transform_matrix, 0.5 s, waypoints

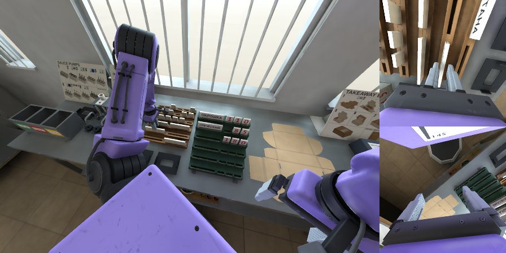R 258 -76 381, 0 0 -100, 0 100 0, 94. L 323 552 77, 0 0 -100, -86 -51 0, 22. Base. Head 43 51. Camera 105 52 693, 46 43 -78, 68 -73 0
right matrix: -1.000 0.000 -0.001 0.258 0.000 1.000 0.001 -0.076 0.001 0.001 -1.000 0.381; gripper: 0.094
left matrix: 0.513 -0.859 -0.003 0.323 -0.859 -0.513 -0.005 0.552 0.002 0.005 -1.000 0.077; gripper: 0.022
base: 0.000 0.000 0.000
head: 0.753 0.892

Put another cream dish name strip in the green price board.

right matrix: -1.000 0.000 -0.001 0.258 0.000 1.000 0.002 -0.075 0.001 0.002 -1.000 0.381
left matrix: 0.514 -0.858 -0.003 0.322 -0.858 -0.514 -0.004 0.552 0.002 0.005 -1.000 0.049
